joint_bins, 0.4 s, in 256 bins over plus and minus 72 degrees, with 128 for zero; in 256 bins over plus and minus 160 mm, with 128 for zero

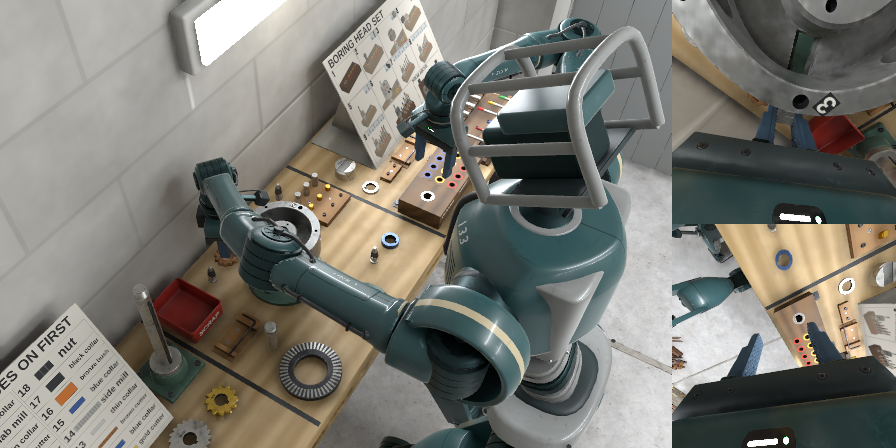R joints 102 75 -96 136 -84 91 165, 311 -269 199, 0 0 -100, 97 -23 0, 63. L joints 92 2 -120 42 -66 72 -114, 608 72 88, 1 1 -100, -51 86 0, 20. Torso joints 383. Base. Camera -70 725 1219, 35 -55 -76, -85 -53 0

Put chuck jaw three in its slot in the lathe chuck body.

128 128 128 128 128 128 128 146 133 130 122 141 132 123 136 0 128 128 128 128
